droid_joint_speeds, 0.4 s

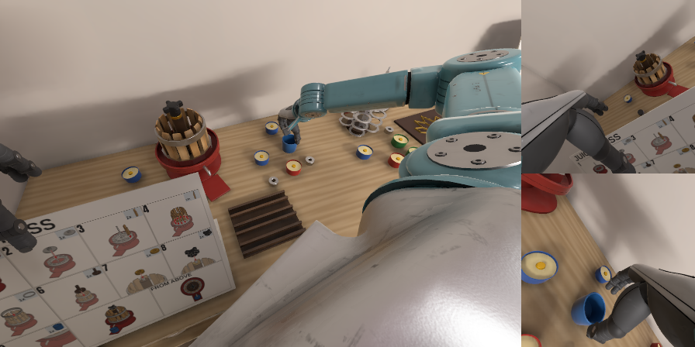R joints 62 84 -81 106 38 -51 58, 446 -510 923, -5 -20 -98, 96 -27 1, 70, tips 15 5 124, 21 90 125, 4 90 125. L joints 106 31 -74 127 73 -100 83, 400 70 1184, 0 1 -100, -99 16 0, 96, tips 15 12 123, 21 -106 124, 4 -106 125. Torso joints 357. Base. Head -43 52. Camera 107 -52 1407, 45 -42 -78, -68 -73 0

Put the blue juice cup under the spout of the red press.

[-0.08, -0.07, -0.04, -0.08, -0.12, 0.07, 0.07, 0.30, 0.000, 0.007, 0.000, 0.000, -0.007, 0.000, 0.000, -0.007, 0.000, 0.00, 0.00, 0.00, 0.00, 0.00, 0.00, 0.00, 0.00, 0.000, 0.000, 0.000, 0.000, 0.000, 0.000, 0.000, 0.000, 0.000, 0.000, 0.000, 0.000, 0.000, 0.00, 0.00]
